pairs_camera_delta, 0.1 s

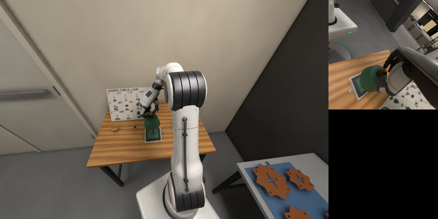R -97 39 772, -2 73 68, -76 43 -48, 18, tips 24 39 155, 24 95 156, 9 62 105, -14 57 94, -30 56 84. Camera 797, 0 -73 -68

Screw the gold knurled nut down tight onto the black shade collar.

position x=+0 y=+0 z=+0 grip=-7 thumb thumb_x=+0 thumb_y=+5 thumb_z=+0 index index_x=+0 index_y=-5 index_z=+0 middle middle_x=+0 middle_y=+0 middle_z=+0 ring ring_x=+0 ring_y=+0 ring_z=+0 little little_x=+1 little_y=+0 little_z=+0
